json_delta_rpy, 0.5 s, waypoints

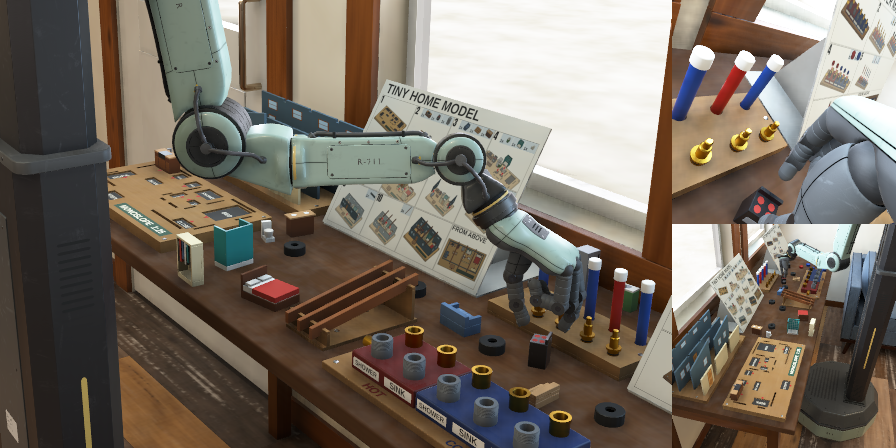R 484 -344 57, 2 -4 -100, 55 -83 4, 23, tips 19 27 149, 20 86 150, 8 52 89, -14 48 79. Base. Camera -546 -1318 721, 53 77 -36, 83 -56 2

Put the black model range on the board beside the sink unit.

{"arm": {"position": {"x": -0.5, "y": 0.0, "z": -36.5}, "rotation": {"roll": 0.2, "pitch": 0.1, "yaw": -1.5}, "thumb": {"thumb_x": 0.0, "thumb_y": -0.5, "thumb_z": -0.1}, "index": {"index_x": -0.2, "index_y": -0.6, "index_z": -0.1}, "middle": {"middle_x": 0.0, "middle_y": 0.0, "middle_z": 0.1}, "ring": {"ring_x": 0.0, "ring_y": 0.5, "ring_z": -0.2}}}
